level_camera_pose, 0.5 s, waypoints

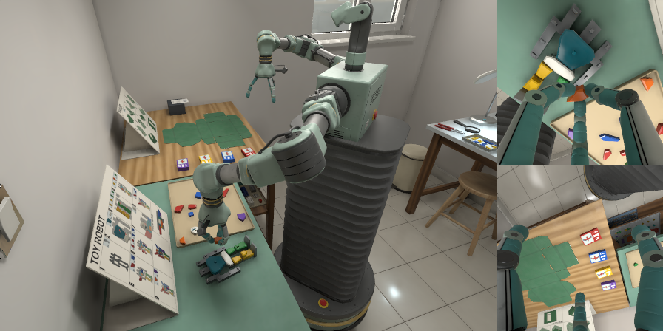R 73 438 1330, 0 100 0, -55 0 -83, 142, tips 0 -82 147, 71 41 147, -71 41 147. L -108 671 628, 0 100 0, -97 0 -23, 16, tips 0 16 146, 14 -8 147, -14 -8 147. Base. Camera 748, -1 54 84, 100 1 0
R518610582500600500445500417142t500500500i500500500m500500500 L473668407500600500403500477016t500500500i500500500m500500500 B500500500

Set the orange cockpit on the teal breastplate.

L471675394500600499415500448002t500496498i493503497m506503497
